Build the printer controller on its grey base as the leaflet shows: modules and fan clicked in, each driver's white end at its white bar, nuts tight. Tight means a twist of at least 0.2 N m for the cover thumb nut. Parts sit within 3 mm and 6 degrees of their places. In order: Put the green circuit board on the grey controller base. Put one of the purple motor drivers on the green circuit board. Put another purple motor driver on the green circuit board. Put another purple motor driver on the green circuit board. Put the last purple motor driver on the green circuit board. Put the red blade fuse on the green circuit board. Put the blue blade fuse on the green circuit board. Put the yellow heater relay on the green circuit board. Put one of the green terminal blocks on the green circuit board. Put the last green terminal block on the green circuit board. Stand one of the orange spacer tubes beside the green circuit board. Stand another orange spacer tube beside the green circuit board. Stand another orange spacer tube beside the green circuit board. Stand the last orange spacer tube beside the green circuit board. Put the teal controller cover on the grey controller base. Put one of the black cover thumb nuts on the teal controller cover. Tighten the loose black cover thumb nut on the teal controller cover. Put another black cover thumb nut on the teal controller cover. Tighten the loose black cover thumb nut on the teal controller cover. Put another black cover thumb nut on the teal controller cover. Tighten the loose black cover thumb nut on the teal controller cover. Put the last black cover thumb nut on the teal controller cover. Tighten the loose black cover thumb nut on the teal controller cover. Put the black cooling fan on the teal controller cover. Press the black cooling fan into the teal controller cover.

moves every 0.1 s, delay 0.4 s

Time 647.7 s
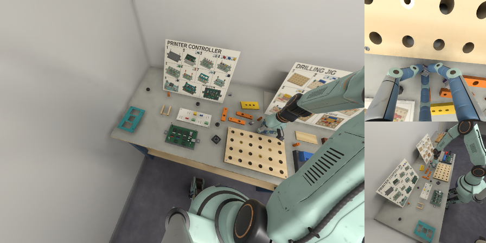C563 R619662321500600500424500565012t500486646i512507646m488506646e587530281

hold
R500494500
R500486500
R500477500
R499469500
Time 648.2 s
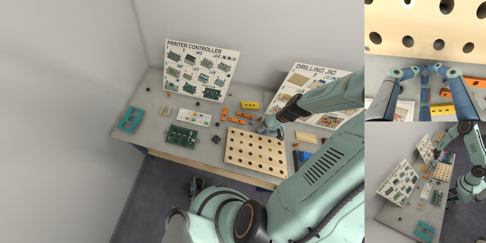C563 R619662321500600500424500565010t500488645i512506645m488505645e587530281

R493460500500502500500
R484456500500504500500
R469465500500508500500
R456477501499511501500
R448488501499513501500
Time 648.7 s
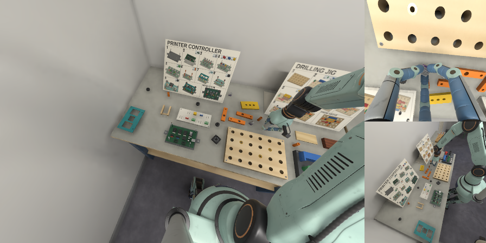C563 R618651321500600500424500565010t500488645i512506645m488505645e584524276

R446496501500514500500
R445500501500516500500
R445500500500517501500
R445500500500518501500
R445500500500519501500
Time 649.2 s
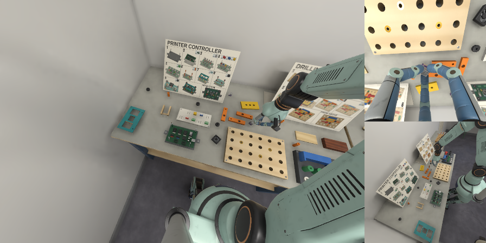C563 R597637321501600500437500578010t500488645i512506645m488505645e571514266

R444501499500519501500m513496493
R444501498500519501500
R445501497500519502500
R444500497500519502500
R444500496500518501500
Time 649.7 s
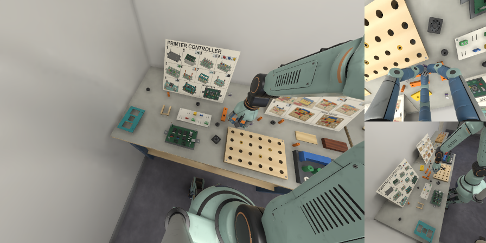C563 R567637321501600500467500594010t500488645i512506645m488505645e560511263

R444501495500517501500
R443501495500516501500
R444501496499515501500
R447502496499513501500i487495493
R453504496500510501500
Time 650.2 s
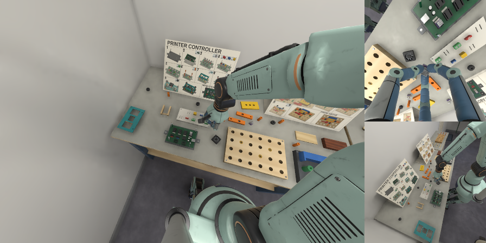C563 R538637320501600500500500600010t500488645i512506645m488506645e551510262

R468510497500507502500
R484516499500505502500
R494512501
hold
R500500500
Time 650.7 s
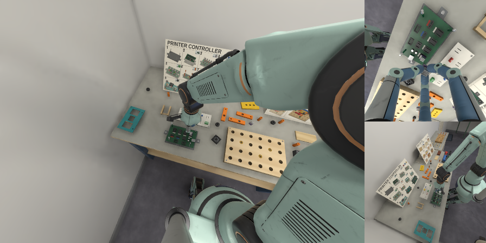C563 R510638318502600500524500597010t500488645i512506645m488506645e541513265

hold
R500502500
R500511502
R500521504
R500525503
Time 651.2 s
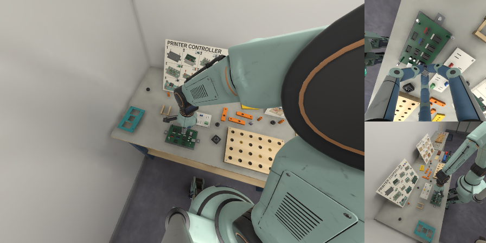C563 R508642318500600500527500596010t500488645i512506645m488506645e538515269

R500523501501500500500
R500517500t500506497i486496493
R500512500
hold
R500502500
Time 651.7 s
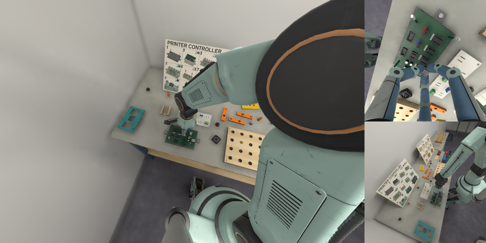C563 R508650319500600499527501596010t500488645i512506645m488506645e536518274

hold
hold
R499502499498497499500
R498504498496495499500
R499505499497496499500
R501503500
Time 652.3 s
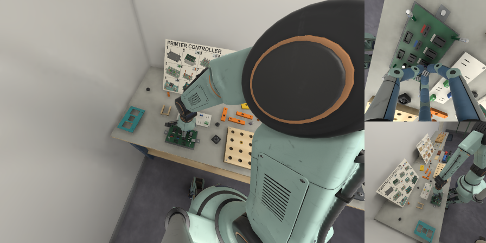C563 R508655319500600500527500596010t500488645i512506645m488506645e534521277

R501502501
hold
R499501501
Rm514496493
R501501500
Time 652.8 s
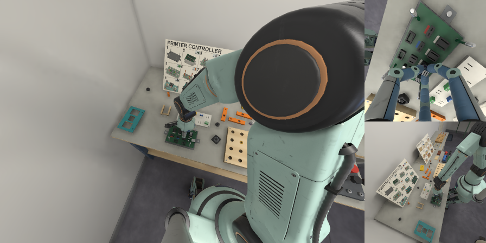C563 R508657318502600496522503598010t500488645i512507645m488506645e533522279

R503501498
R500501499
R498501499500500500500
R499501499
R501501498
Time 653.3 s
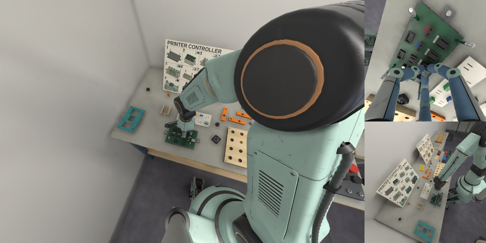C563 R508657318501600497522503598010t500489645i512507645m488506645e533523279

R502501500
R501502502
R500502501
R500503500
hold
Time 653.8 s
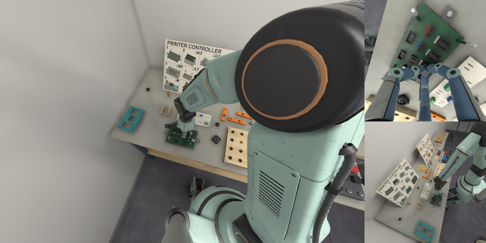C563 R508657318501600497522503598010t500489645i512507645m488506646e533522279

R500503500
hold
hold
R500500500
R500497500t500505498m514497493
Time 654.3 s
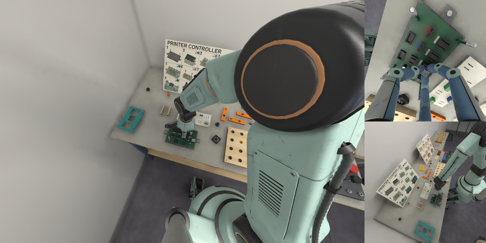C563 R508657318501600497522503598010t500489645i512507645m488506645e533522279

R500497501500499499500
R500500501
R500502501499499499500
R501502501
R501502501
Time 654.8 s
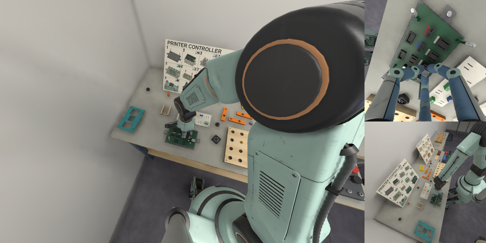C563 R508656318502600497522503598010t500489645i512507645m488506646e533522279

R501502501m515497492
R500502501
R499502501
R501503500
R503503499
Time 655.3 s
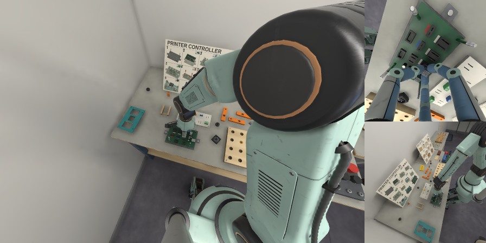C563 R508657319503600496520504598009t500489645i512507646m488506646e533523280

R500503499
R498503499
R499503499
R501503499
R501503500
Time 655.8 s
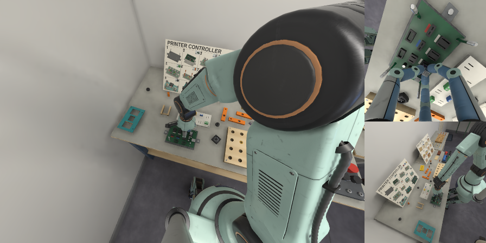C563 R508657318503600496520504598009t500490644i512507646m488507646e533523280

R500503501
R500504501
R500505500t500502499
hold
hold
R500503500
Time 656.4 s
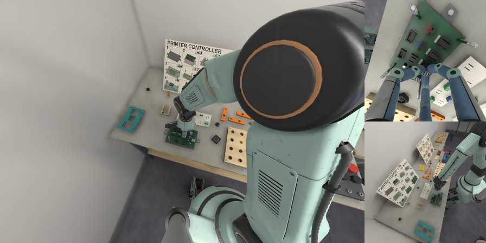C563 R508657318503600496520504598009t500490644i512507646m488507646e533523280

R500500500
R499499499501503499500
R498499498501505498500
hold
R500501501500501499500i485496492m516496492
hold
R501502501
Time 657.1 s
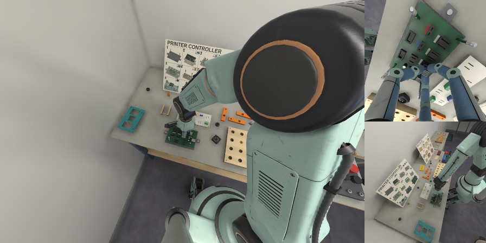C563 R508656318503600497523503597010t500489645i512507646m488507645e533522279

R500501500
R499501500
R500501500
R502501499
R501501499
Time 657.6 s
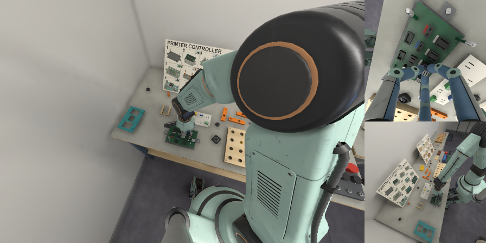C563 R508657318505600497525502597010t500489645i512507645m488506645e532523279

R498501499
R500501498
R502502498
R502502500m515496492
R501501502m516496491
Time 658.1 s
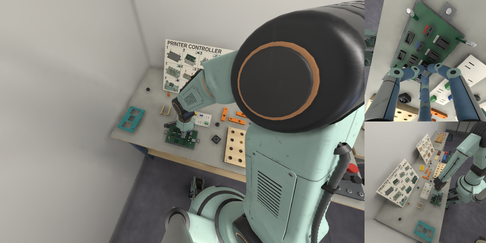C563 R508657318505600497525502597010t500489645i512507645m488507645e532523279

R500501501
R500502500t500502499m515496492
hold
hold
hold
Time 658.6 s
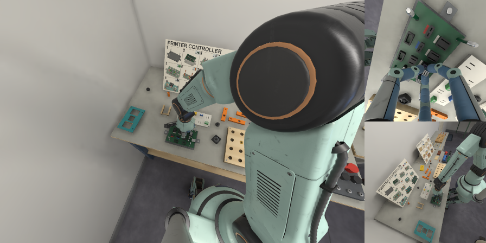C563 R508657318505600497525502597010t500489645i512507645m489506645e532523279

R500502500t500508496i478493487m521493487
R500505500t500509496i477492486m523492486
R500506500
R500508500i476492485m523493486
R500510500i477492486
R500511500t500511493i481489487m519489487
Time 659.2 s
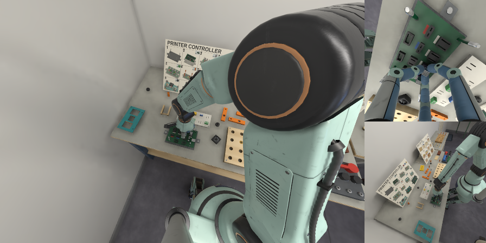C563 R508658318505600497525502597009t500489644i512507645m488506645e531523280

Rt500511494
hold
R501507499
R500503499
R500501499
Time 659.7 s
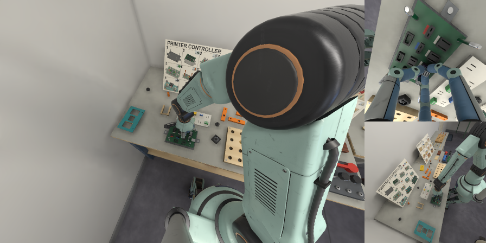C563 R507659319505600497525502597009t500490643i512507645m488506645e531524281

R500499499
hold
R501499500
hold
hold
R500500500t500509495i485492491m515492491
